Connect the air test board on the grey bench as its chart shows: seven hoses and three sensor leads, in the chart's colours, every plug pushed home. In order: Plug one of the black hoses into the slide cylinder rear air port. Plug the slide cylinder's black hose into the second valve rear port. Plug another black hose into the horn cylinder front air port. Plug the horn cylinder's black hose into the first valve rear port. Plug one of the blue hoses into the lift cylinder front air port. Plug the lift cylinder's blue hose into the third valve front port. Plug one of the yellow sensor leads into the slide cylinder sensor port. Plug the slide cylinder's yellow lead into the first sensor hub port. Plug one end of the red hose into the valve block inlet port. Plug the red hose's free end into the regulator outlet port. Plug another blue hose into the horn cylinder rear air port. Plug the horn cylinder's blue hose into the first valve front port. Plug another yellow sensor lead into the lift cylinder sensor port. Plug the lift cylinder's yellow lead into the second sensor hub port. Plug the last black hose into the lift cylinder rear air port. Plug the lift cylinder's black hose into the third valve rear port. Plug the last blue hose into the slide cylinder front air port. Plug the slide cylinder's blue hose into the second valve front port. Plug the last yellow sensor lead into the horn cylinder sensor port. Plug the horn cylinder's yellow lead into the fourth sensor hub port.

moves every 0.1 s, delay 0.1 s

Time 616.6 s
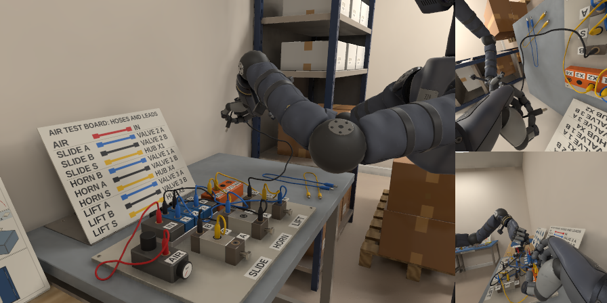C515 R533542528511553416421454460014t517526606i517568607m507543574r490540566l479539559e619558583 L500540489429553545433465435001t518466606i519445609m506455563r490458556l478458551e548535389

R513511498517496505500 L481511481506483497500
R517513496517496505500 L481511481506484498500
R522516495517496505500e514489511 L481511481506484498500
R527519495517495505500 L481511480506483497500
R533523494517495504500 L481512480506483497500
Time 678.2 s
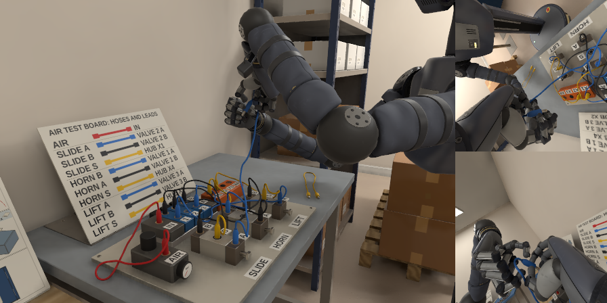C515 R513528462515494401411456489000t516536605i519556608m506545563r490543556l478542551e594578534 L514526467455559566416447490013t517472607i517433607m506456574r490460566l479461559e549528382

Li499500501
Lm499500501
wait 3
Li500501500m500500501
hold
hold
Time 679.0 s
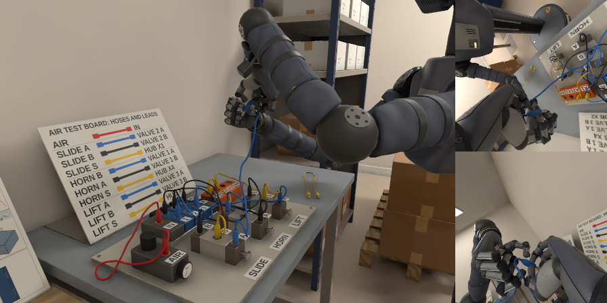C515 R513528462515494401411456489000t516536605i519556608m506545563r490543556l478542551e594578534 L514526467455559566416447490013t517472607i517433608m506456575r490460566l479461559e549528382

Li500500499
hold
Lm501500500
hold
L500500501
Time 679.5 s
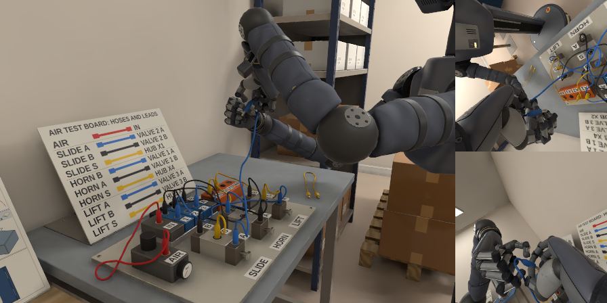C515 R513528462515494401411456489000t516536605i519556608m506545563r490543556l478542551e594578534 L514526467455559566416447490013t517472607i517433607m507456575r490460566l479461559e549528382

L500500502t500497499i500502500
Lt500495500i500504501
Li500504501
Li500505500m499500500
Li501506500
Lt501499500
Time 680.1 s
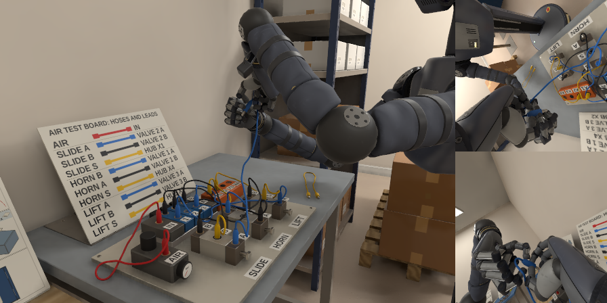C515 R513528462515494401411456489000t516536605i519556608m506545563r490543556l478542551e594578534 L514526467455559566416447490006t517468607i518437608m507457574r490460566l479461559e549528383

Lt501503500i501505500
Lt500504499i500506499
hold
Lt500498499i500502498
Lt501488496i502509494m500500498r500500498l500500499
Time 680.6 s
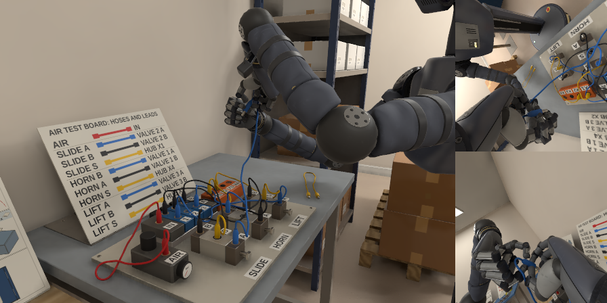C515 R512528462515494401411456489000t516536605i519556608m506545563r490543556l478542551e594578534 L514526467455559566416447490006t518471606i518443609m506457574r490460566l479461559e549528383

Ri504479485 Lt502481491i504516489m500500497r500500497l500500497
Lt502479489i504519487m500500497
Lm500500497r500500497
Lt502480488i504519487m500500497r500500497l501499498
Rt504516491i503484489m500499501r500500501l500500501 Lt502480487i504520486m500500497l501499498
